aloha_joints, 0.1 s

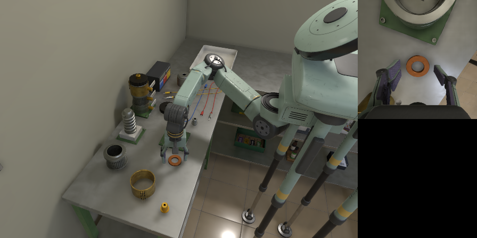R joints 35 107 -84 122 -73 86 -22, 576 189 25, 0 0 -100, -94 -34 0, 78. Torso joints 618. Base. Camera 367 806 822, 23 -71 -66, -95 -32 3
[0.614, 1.864, -1.461, 2.138, -1.266, 1.503, -0.386, 0.65, 0.618, 0.000, 0.000, 0.000]

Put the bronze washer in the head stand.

[0.616, 1.860, -1.469, 2.144, -1.274, 1.497, -0.384, 0.32, 0.618, 0.000, 0.000, 0.000]
